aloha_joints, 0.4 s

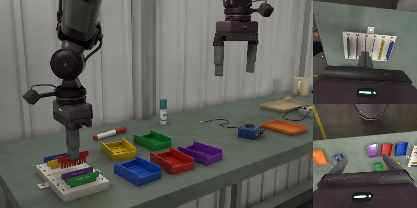R joints 116 30 -107 97 -84 21 154, 495 -129 1100, 0 0 -100, 0 100 0, 110. L joints 94 24 -122 53 -67 20 32, 624 266 920, 0 0 -100, 100 0 0, 1. Torso joints 789. Camera -69 539 1198, 79 -58 -22, -59 -81 0
[1.640, 0.425, -2.121, 0.928, -1.172, 0.347, 0.555, 0.01, 2.022, 0.528, -1.871, 1.690, -1.463, 0.373, 2.694, 1.00, 0.789]

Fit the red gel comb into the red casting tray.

[1.664, 0.343, -2.046, 1.001, -1.232, 0.302, 0.666, 0.00, 2.022, 0.527, -1.872, 1.687, -1.462, 0.373, 2.693, 1.00, 0.789]
